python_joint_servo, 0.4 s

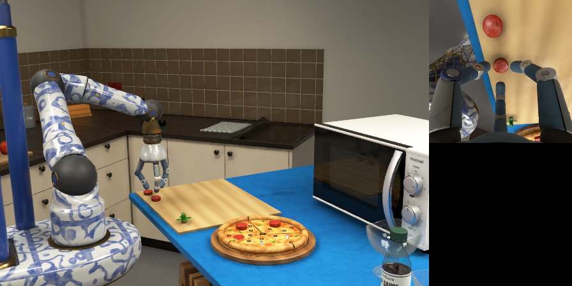R joints -100 51 -83 117 57 68 30, 360 262 58, 1 1 -100, 79 -61 0, 38, tips 0 -27 146, 23 14 147, -24 14 146. Torso joints 587. Base. Camera -159 -1321 579, 41 88 -22, 90 -43 -2
arm.servo_j([-1.749, 0.891, -1.443, 2.037, 0.997, 1.185, 0.527])
arm.gripper.move(0.038)
arm.move_thumb(0.000, -0.027, 0.146)
arm.move_index(0.023, 0.014, 0.147)
arm.move_middle(-0.024, 0.014, 0.146)
torso.move(0.587)
base.move(0.000, 0.000, 0.000)

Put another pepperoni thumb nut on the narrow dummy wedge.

arm.servo_j([-1.725, 0.901, -1.403, 2.064, 1.031, 1.145, 0.498])
arm.gripper.move(0.043)
arm.move_thumb(0.000, -0.030, 0.146)
arm.move_index(0.026, 0.015, 0.147)
arm.move_middle(-0.025, 0.015, 0.146)
